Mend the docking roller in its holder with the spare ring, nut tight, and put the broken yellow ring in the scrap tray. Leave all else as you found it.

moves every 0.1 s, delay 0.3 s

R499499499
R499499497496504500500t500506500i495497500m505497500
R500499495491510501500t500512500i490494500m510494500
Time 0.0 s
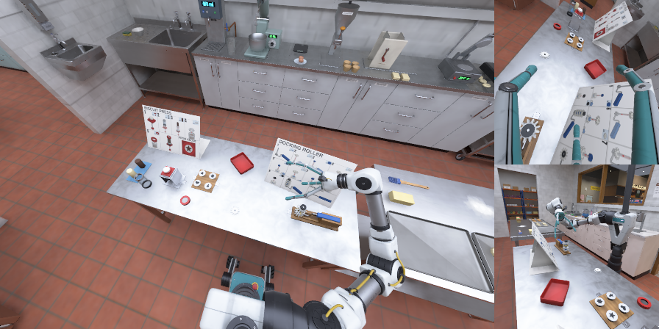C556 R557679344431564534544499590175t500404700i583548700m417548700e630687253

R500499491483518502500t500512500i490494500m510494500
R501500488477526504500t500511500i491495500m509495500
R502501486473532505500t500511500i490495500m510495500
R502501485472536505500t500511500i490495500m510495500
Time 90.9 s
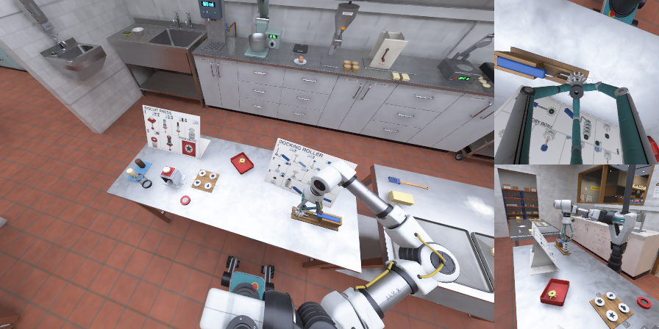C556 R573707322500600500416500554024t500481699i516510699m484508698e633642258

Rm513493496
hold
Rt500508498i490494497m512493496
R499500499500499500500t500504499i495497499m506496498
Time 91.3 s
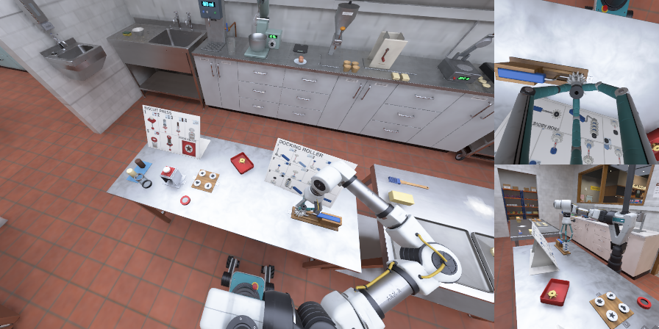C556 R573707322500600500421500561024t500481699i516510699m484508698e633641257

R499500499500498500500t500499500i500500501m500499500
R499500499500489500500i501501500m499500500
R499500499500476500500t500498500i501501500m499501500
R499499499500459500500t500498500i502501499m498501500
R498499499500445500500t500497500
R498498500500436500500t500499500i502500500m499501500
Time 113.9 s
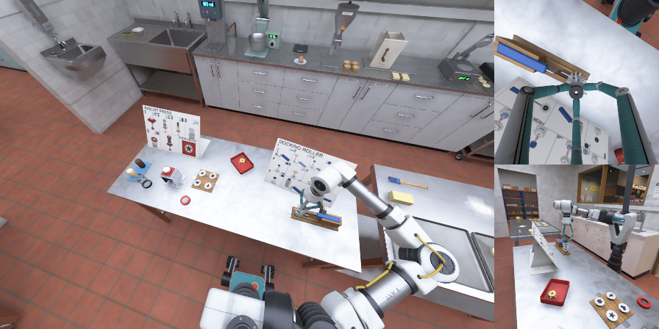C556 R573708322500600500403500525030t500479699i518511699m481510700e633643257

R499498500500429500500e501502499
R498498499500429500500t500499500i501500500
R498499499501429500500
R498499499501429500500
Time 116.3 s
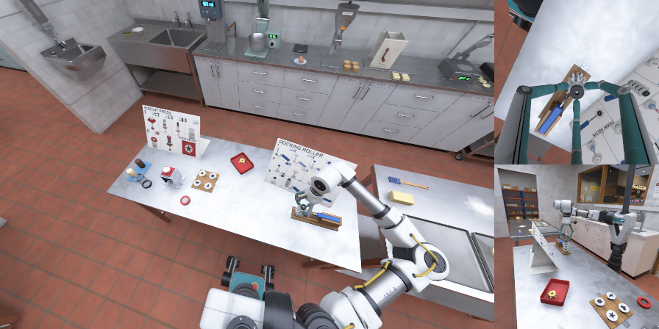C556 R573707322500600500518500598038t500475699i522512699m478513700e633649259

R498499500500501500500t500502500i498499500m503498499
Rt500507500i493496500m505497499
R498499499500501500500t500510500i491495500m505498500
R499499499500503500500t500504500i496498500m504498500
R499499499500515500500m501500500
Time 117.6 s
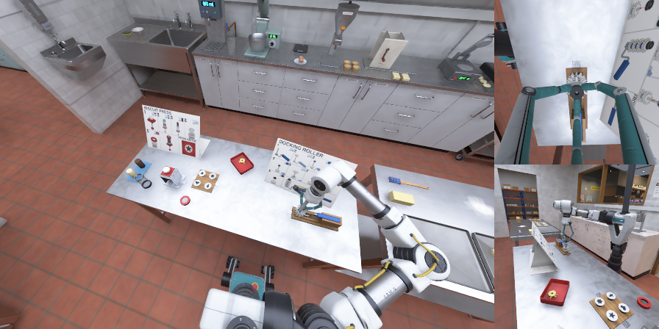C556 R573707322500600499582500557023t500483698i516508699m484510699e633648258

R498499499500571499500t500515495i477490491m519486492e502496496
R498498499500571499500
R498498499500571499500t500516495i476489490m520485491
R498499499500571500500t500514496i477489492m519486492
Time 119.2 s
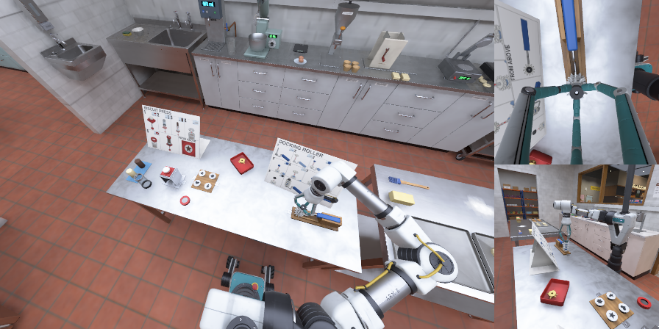C556 R573707322500600499418499443023t500483698i515508699m484509699e633644257

R498498499500522500500i467487486m526480487
R498498499500522500500
R499498499500522500500i466490486m524478487
R499498499500523500500
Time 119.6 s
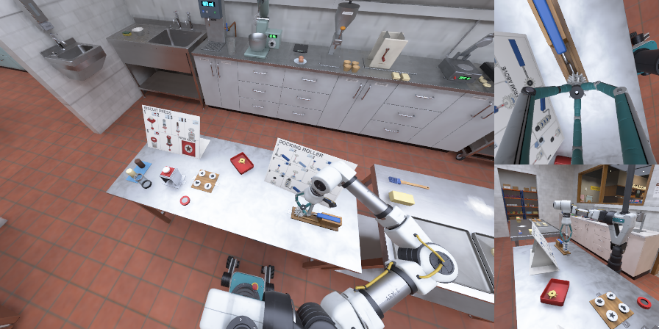C556 R573707322500600500405499468023t500482698i517506699m486511699e633644257

R498498499500523500500e501497497
R498498499500523500500i464492486m523476487
R498498499500523499500m523474487
R498499500500523499500i467496487m523472486
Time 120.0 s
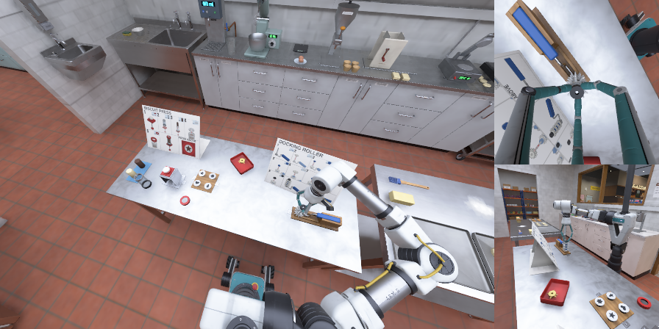C556 R573707322499600500400499494023t500483698i517506699m486512698e633644257

R498499500500522500500
R498499500500515500500i467500488m522469486
R499498500500508500500i467502488m521467486
Ri467503488m520466485
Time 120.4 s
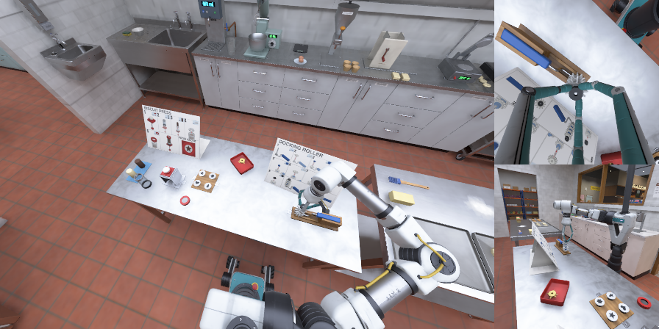C556 R573707322500600499402500521022t500482698i514502698m486514699e633642257

hold
Ri466504488m520464485
hold
R499499500t500511496i485497495m514485494
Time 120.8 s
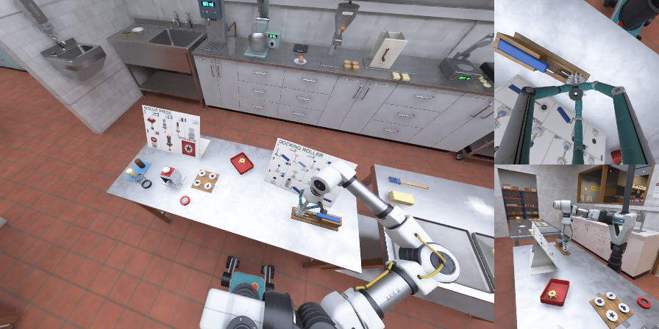C556 R573707322500600499404500530022t500483698i514503698m485514699e633642257

R499499500501500500500t500501500i500499500m501500500
R499498500501499500500t500499500i501501500m499501500
Rt500499500i500502500m498500500
Rt500498500i500502500m497500500
R498497499t500498500i501502500m497500500
R498492499t500491500i509510500m491502500
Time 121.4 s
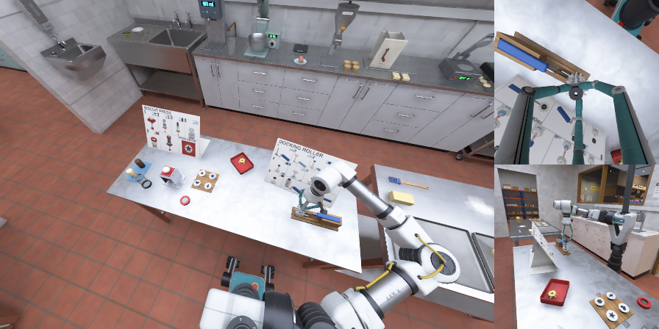C556 R573707322500600500404500529025t500481699i516502698m485516699e633642257

R498484498502499499500t500486500i516516500m487504500
R498474496505497498500t500482501i517514501m484506501
R498467492510494497500t500482501i516511501m483507501
R497463489514492496500t500482500i514508500m484508500
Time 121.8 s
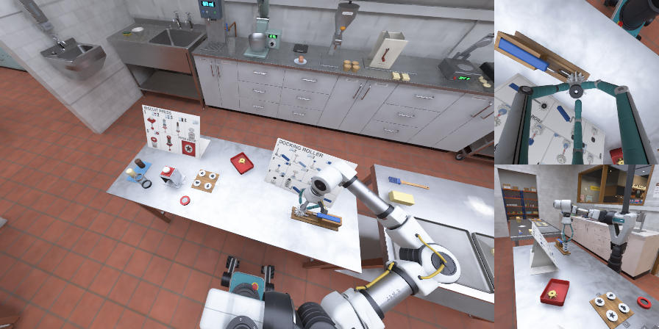C556 R573706322500600500404499529038t500474699i522509699m478516699e633642257

R495462486516490495500t500484500i513508500m485507500
R494463483517490494500t500490500m492504500e508488472
R494464480517490493500m496502500
R493465477516491493500
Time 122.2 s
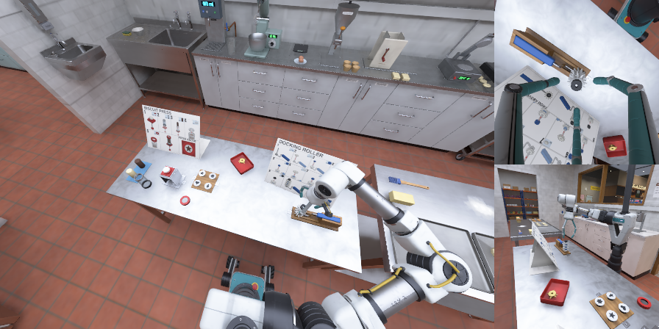C556 R573695320503599513402500522085t500451699i542524699m457525700e634639253

R493466474516491492500
R492468472515491492500
R491470469515491492500
R491473470514492492500
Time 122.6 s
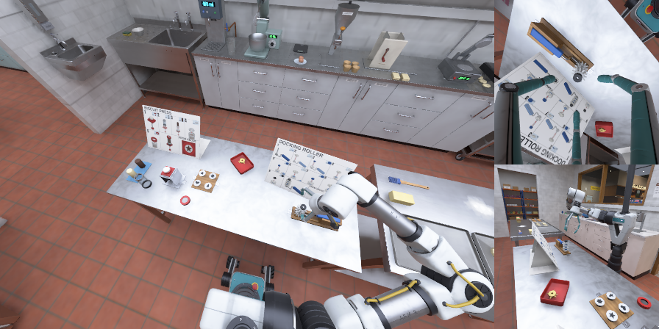C556 R571683315508594533401505511100t500444700i548528700m451528700e636635244

R492478473512493493500
R494485481508495495500
R496492489
hold
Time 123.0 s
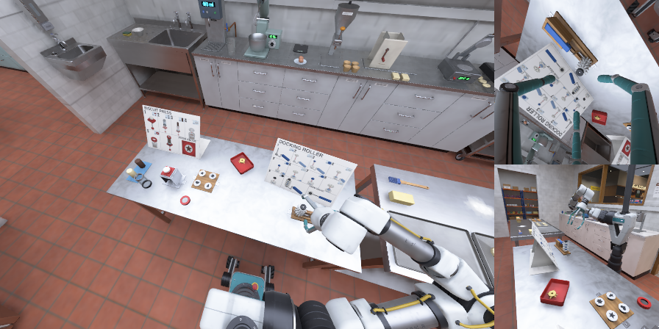C556 R569672307513585551401514502100t500444700i548528700m451528700e638632237

hold
hold
hold
hold
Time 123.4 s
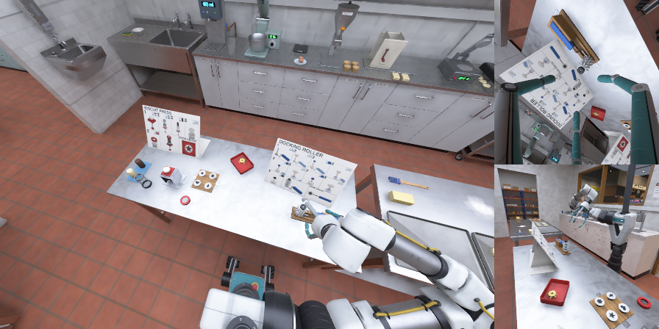C556 R568669303514582556401517499100t500444700i548528700m451528700e638631233

hold
hold
hold
hold
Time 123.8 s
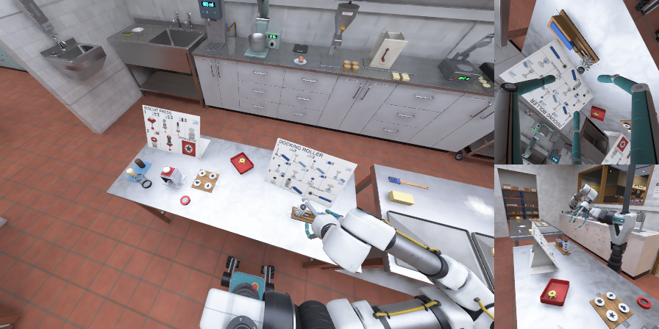C556 R568669303513582555401517499100t500444700i548528700m451528700e638631234

hold
hold
hold
hold
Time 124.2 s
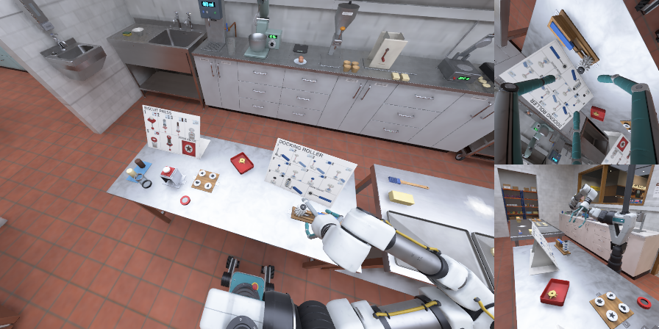C556 R568669303513582555401517499100t500444700i548528700m451528700e638631234

done
